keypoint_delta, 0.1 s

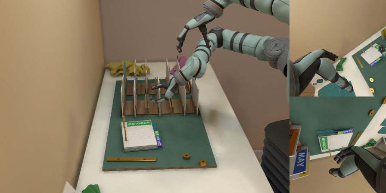R 16 620 1306, -88 20 43, -17 71 -69, 26, tips 13 20 105, 20 59 105, 5 59 105. L 148 356 1088, 0 100 0, 97 0 23, 81, tips 13 10 103, 18 -89 104, 3 -90 105. Base. Camera 800, -1 44 90, 100 3 0

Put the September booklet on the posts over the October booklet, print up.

R483487502517517521511505523t500500500i500501500m500500500 L500500500
